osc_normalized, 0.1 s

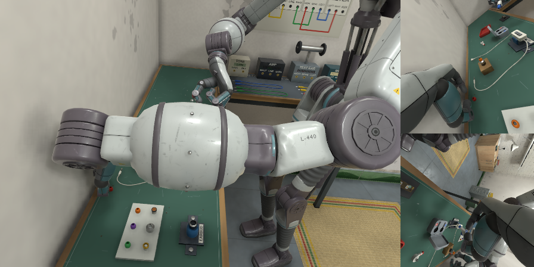R 463 -11 120, 76 44 -48, -60 76 -26, 2, tips 24 39 134, 28 68 135, 9 54 84. L 756 199 29, 11 -4 -99, -4 100 -4, 10, tips 24 -37 133, 26 -80 135, 8 -54 93. Camera 668 675 489, -25 -80 -55, -97 24 9

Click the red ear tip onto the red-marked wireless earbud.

[-0.018, -0.016, -0.024, 0.026, 0.085, -0.053, 0.99, 0.000, 0.000, 0.000, 0.000, 0.000, 0.000, 0.000, 0.000, 0.000, 0.000, 0.000, 0.000, 0.000, 0.000, 0.000, 0.83, 0.000, 0.000, 0.000, 0.000, 0.000, 0.000, 0.000, 0.000, 0.000]
